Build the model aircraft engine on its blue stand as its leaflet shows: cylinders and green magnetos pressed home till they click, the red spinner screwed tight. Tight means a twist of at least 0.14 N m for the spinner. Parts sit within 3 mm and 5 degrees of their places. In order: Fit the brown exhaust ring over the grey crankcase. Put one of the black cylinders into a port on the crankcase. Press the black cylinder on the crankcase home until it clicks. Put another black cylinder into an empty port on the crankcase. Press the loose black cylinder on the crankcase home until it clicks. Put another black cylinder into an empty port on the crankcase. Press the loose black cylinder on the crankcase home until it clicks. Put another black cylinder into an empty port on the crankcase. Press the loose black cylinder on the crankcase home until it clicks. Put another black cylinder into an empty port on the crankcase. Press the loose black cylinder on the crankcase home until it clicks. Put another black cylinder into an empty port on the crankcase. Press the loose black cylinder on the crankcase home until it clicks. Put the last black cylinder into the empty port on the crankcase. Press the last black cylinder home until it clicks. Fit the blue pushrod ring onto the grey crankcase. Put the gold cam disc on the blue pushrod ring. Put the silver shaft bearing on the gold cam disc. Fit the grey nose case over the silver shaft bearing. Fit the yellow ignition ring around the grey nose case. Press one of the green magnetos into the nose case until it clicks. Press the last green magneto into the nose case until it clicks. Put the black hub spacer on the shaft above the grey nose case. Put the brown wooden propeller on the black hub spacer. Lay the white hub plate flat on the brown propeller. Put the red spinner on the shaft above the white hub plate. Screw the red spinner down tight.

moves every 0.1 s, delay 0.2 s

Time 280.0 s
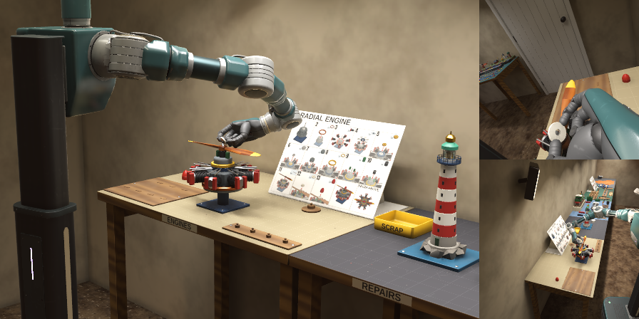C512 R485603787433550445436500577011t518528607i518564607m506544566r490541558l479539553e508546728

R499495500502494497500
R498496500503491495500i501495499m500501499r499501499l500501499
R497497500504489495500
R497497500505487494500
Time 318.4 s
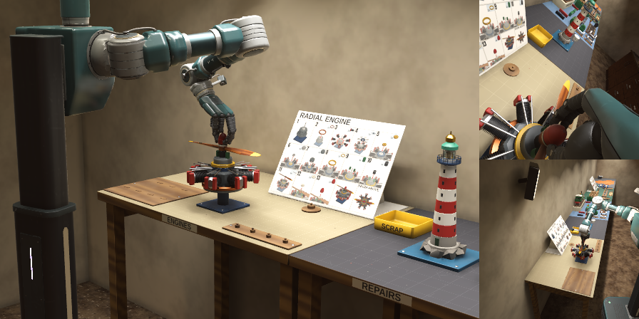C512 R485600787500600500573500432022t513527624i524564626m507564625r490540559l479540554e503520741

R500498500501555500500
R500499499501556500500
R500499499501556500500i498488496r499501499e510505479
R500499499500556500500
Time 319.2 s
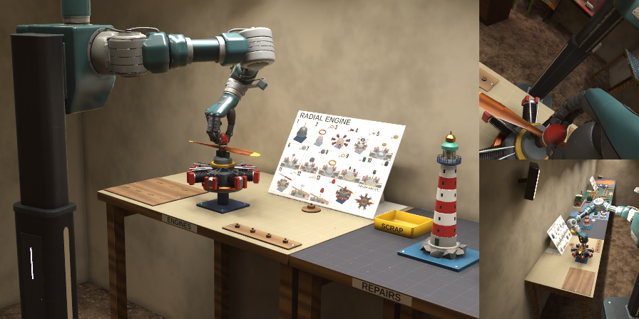C512 R485600787500600499422500438022t513527624i524564626m506564625r490543556l478542551e509527730

R499499498500556500500t508520494
R499500498500556499500
R499500498501553500500
R498499498501534500500
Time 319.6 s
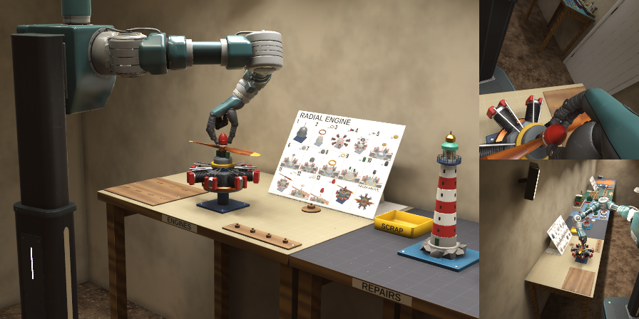C512 R485600788500600500401500514022t513527624i524564626m506564625r490543556l478542551e513528710

R498499498501513501500
hold
hold
R498499499500500500500
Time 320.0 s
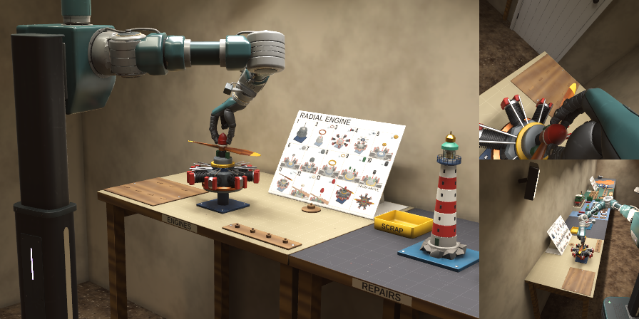C512 R486600788500600500420500560022t513528624i524565626m506564625r490543556l478542551e514527698

Rt509519494m499494498
hold
hold
R497499498500496500500t506517495i498489496m500495498
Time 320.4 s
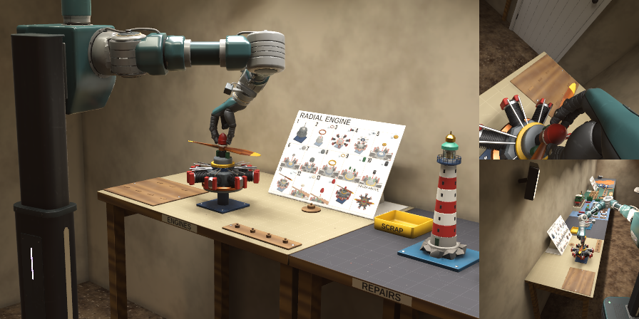C512 R486600788500600500420500560022t515528624i524565626m506564625r490543556l478542551e514527698

R497499498501492500500t502507499i499495499m500498500
R497499498501487500500t499500500i501500500m500501500
R497499497500482500500t499499500i500501500
R498499499500474500500t500499500i500502500m500502500
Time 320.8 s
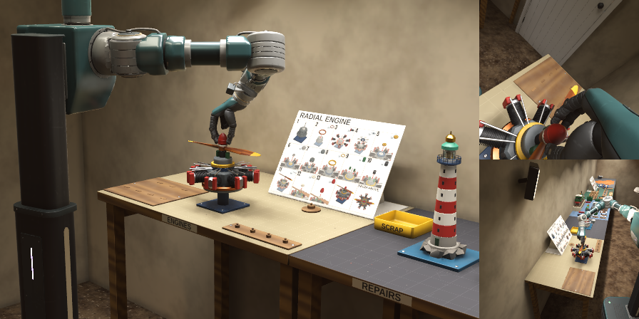C512 R486600788500600500417500555023t516527624i524566626m505564625r490543556l478542551e514528699

R499499501500465500500t501498500i500503500m500501500
R499500501500456501500t500496500i500505500m500503500
R499499501500449501500t500495500i500505500m501505500r500497503l500499501
R499499500500446500500t500498500r500498506l501498505e491500546
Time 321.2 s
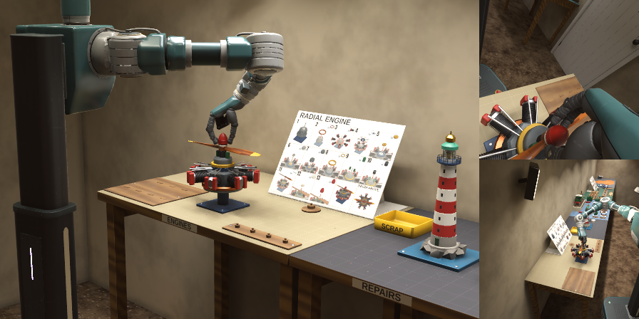C512 R485600787500600500401500512029t515524625i524568626m505567625r490543556l478542551e513529708

R499499500500446500500r500499505l501497505
R499498499500446500500r500500503l501499505
R499499499500445500500i500499500r500500502l500500504e487494536
R499499499500445500500r500500502
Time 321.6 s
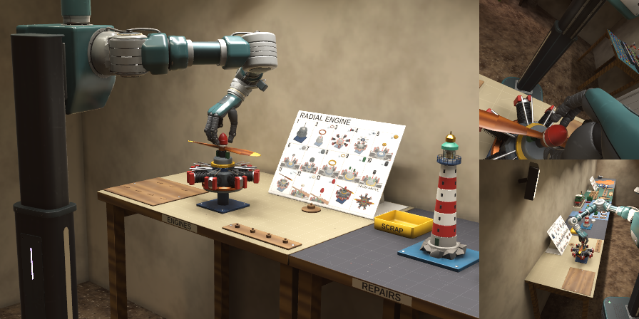C512 R485600787500600500422500438036t515521625i524573626m506572625r490540561l479539555e510529727

R499499499500445500500r500500502e489488524
R499499499500446500500r500500502l501500501e490482519
R499499499500446499500r500500502
R499499499500446500500r500500502
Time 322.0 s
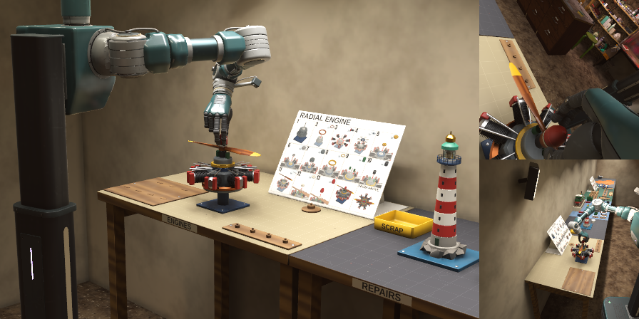C512 R485600787499600501491500400035t515521625i524572626m506572625r490540564l478539559e505526739

R499499499499445500500e499488499
R499499500500446500500
R499500500500446500500
R499500500500446500500
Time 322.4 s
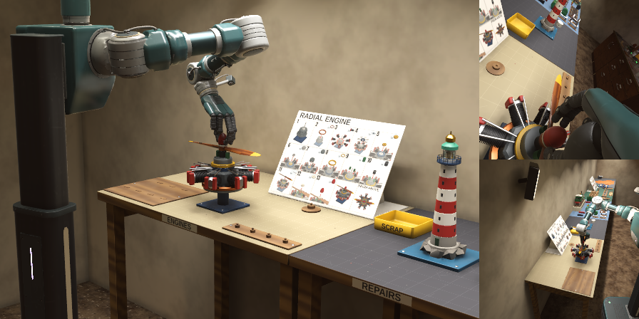C512 R485600787500600500567500425035t515521625i524572626m506572625r490540566l479539559e503520741

R499500500500446500500
R499500499500446501500
R498500499500445501500e517508449
R498499500500445500500e517517440
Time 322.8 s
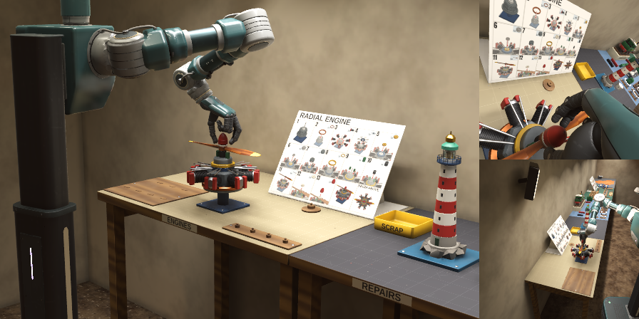C512 R485600787500600500600500496035t515521625i524572626m506572625r490540566l479539559e506515733

R499500500500446500500e513520435
R499500501500446501500
R499500500501447501500
R499500500501452501500
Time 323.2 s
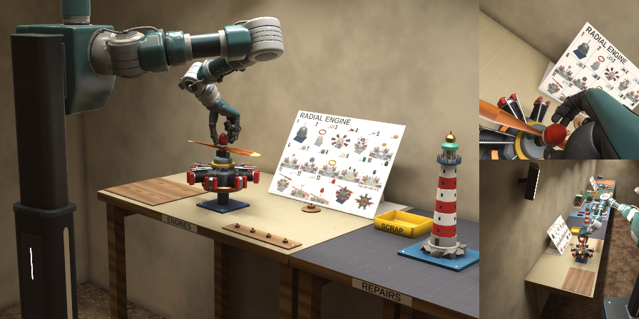C512 R485600787500600499571501570035t515521625i524572626m506572625r490540566l479539559e513520710

R499500500500459501500
R500499501500466501500
R501499501501480501500
hold
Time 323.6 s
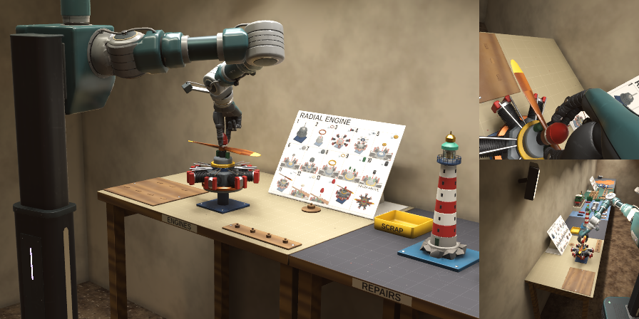C512 R485600787501600499512501599035t515521625i524572626m506572625r490540566l479539559e513521693

R499500500500499500500
hold
hold
R498499499500504500500t500504500i500494500m500496500
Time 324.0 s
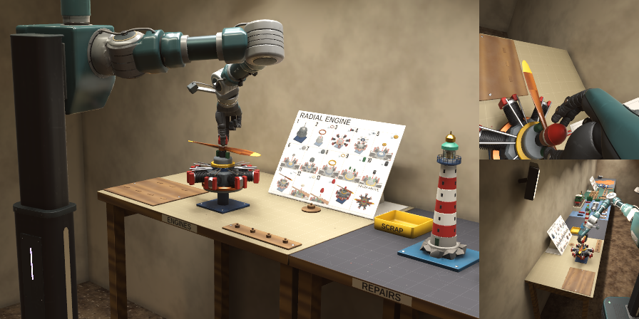C512 R486600787500600500500500600035t515521625i524572626m506572625r490540566l479539559e513521691

R498499499501508500500t500506500i500493500m500495500
R498499499501513500500t500506500i500492500m500495500
R498499500500518500500t500505500i500497499m500495500e501512502
R499500500500527499500t500500499m500495500
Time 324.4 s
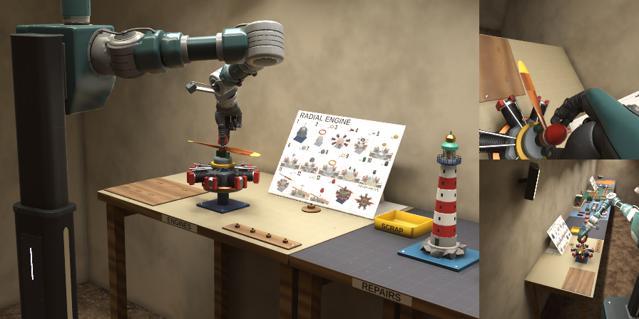C512 R486600787500600500508500600027t515526625i524567626m506568625r490540566l479539559e513521691

R499500499500535499500t501502499i499496499m500499499
R499499499500544499500t502513497i498490498m500495498r500500499l500500499
R499499499500551499500t503525493i498485496m500490496r500500497l500500497
R499499499500555499500t504531489i497481494m499487494
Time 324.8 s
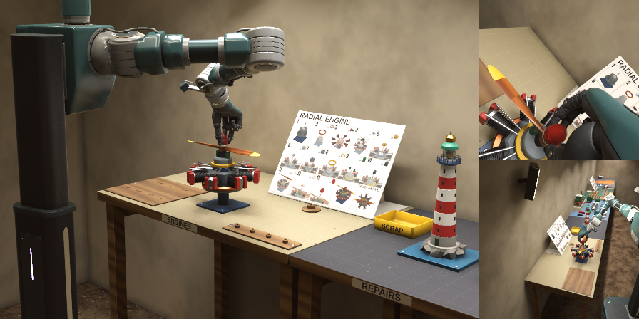C512 R486600787500600500549500587025t514526624i524566626m506566625r490540566l479539559e513525695

R499499500500555499500r500500497l501500497e494499557
R499498500500555499500t505531489m499488495r500500497
R499498499499555499500t506531488m500488495l501501498e488501548
R499499499499555499500r500500497l500500498e486489544
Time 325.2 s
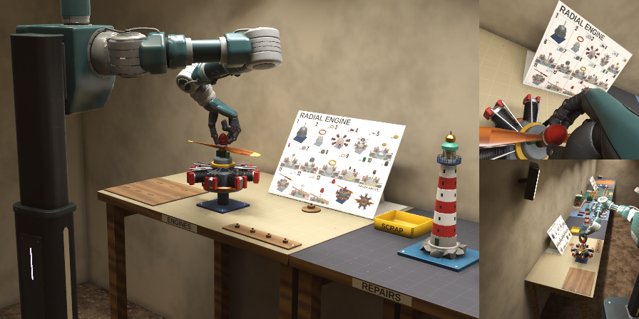C512 R485600787500600501597500526021t513528624i525564626m505563624r490540562l479539556e512526717

R500498499499556499500e483478541
R500498499499556499500r500501497l500500498e484481533
R500498499499556499500e487488524
R500498499500555499500e492496515
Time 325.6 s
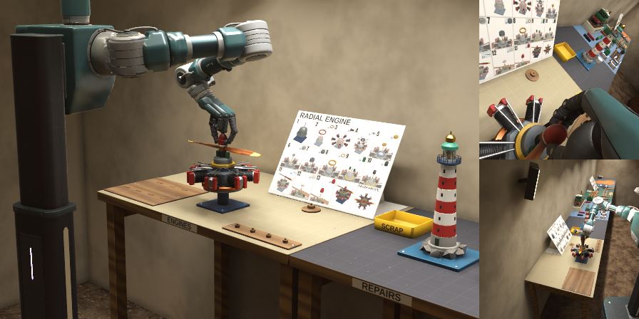C512 R485600787500600500585500448021t513528624i525564626m505563625r490540559l479540553e506523736

R500498499500555500500i496482493r500501499l500501499
R500498499501556500500e502507498
R500498499501556500500
R499498499500556500500t507531488r500501499l500501499
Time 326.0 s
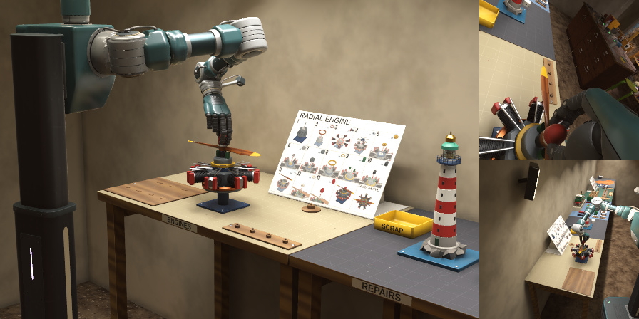C512 R485600787500600499531499405021t513528624i525564626m505564625r490541557l479540552e503521743

R499498499500556500500
R499499498500555500500
R499499498501555500500
R499499498501556500500
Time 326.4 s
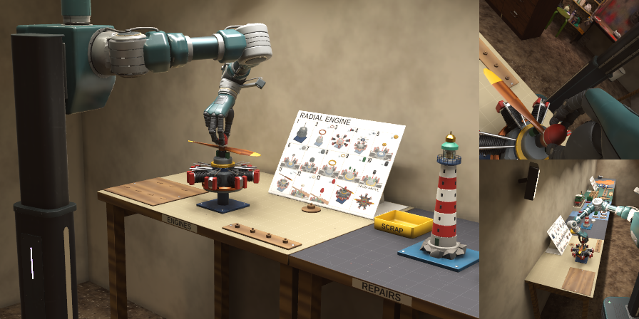C512 R485600787500600499444500417021t513528624i525564626m505563625r490542556l478542551e506524737

R499499498501556500500
R499499498501556500500
R499499499500556500500
R498499499500556500500
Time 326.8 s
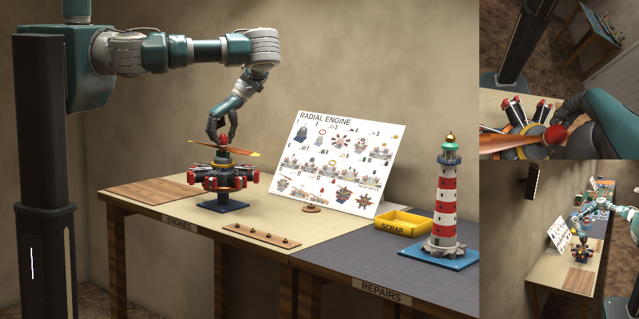C512 R485600787500600500404500473021t513528624i525564626m505563625r490542556l478542551e511527721

R498499498501552500500
R498499498501534500500
Rt509531488r499501499
R498499499501503500500
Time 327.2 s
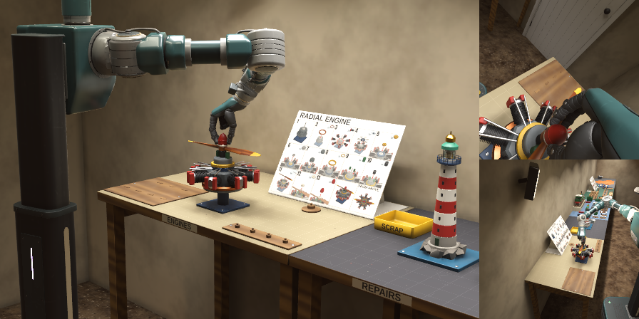C512 R486600787500600500417500555021t512528624i524564626m505564625r490542556l478542551e514526701

hold
hold
R498499499500500500500
hold
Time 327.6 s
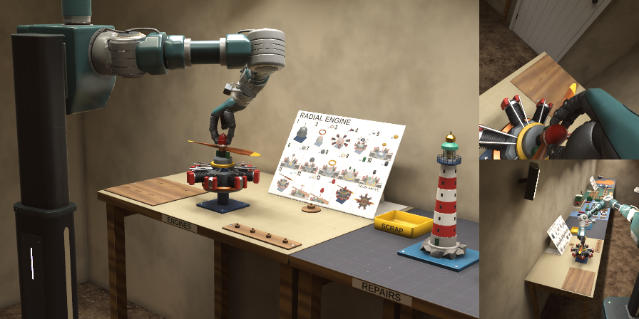C512 R486600787500600500420500560021t513528624i524564626m505564625r489543556l478542551e514526698

Rt510531487i496481493
hold
Rt508527490i497484494m500490496
R498499499501497500500t502512497i499493498m500496498
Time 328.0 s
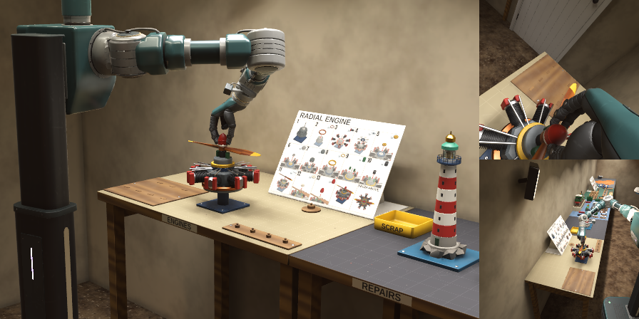C512 R486600787500600500420500559021t514528624i524564626m505563625r489543556l478542551e514526699

R498499498501493500500t498500500i501500500m500501500
R498499498501488500500t499499500i501501500m500502500
R498499499500483501500t500499500i500501500m500502500
R499499500500475501500t501499500i500502500m500502500
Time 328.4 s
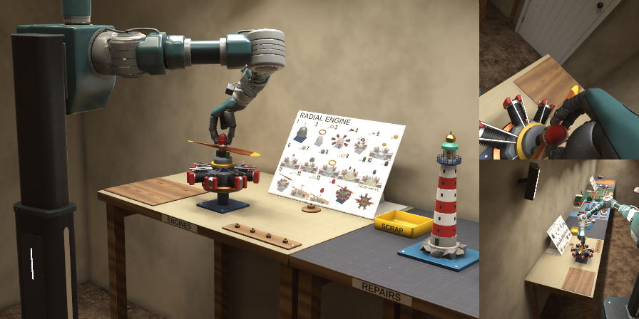C512 R485600787500600500416500554024t513526625i524565626m505565625r489543556l478542551e514526699

R500499500500467500500t501497500i500505500m500504500r500500501
R499500501501458500500t501495499i500507499m501507500r500499502l500499501
R499499501501451500500t501497499i500505499m501505500r500498506l501498505
R499499500500447500500t501499500m501502500r500499504l501499504e491499548
